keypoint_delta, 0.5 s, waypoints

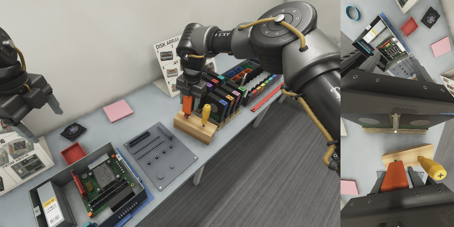R 80 492 516, 0 100 -1, 82 0 -57, 56. L -330 342 283, 0 100 0, 18 0 98, 87. Base. Head -3 47. Camera 648, 0 73 68, 100 0 0

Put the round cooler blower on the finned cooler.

R500484499499500501499500501 L493509510495501487505501512 B500500500 E501500
